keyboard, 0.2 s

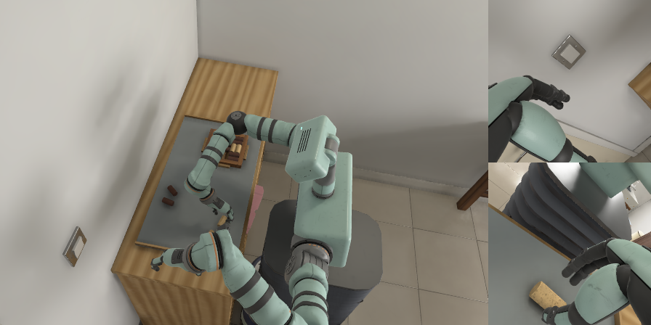R 3 1310 736, 0 100 1, 90 0 -44, 39, tips 13 13 105, 18 65 105, 3 65 105. L -99 913 363, 0 100 0, 98 0 -18, 81, tips 13 10 103, 18 -89 104, 3 -90 105. Base. Camera 1367, 5 80 60, 100 -7 0

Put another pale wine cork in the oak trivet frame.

R> f3 s6 q1 x1 L> w1
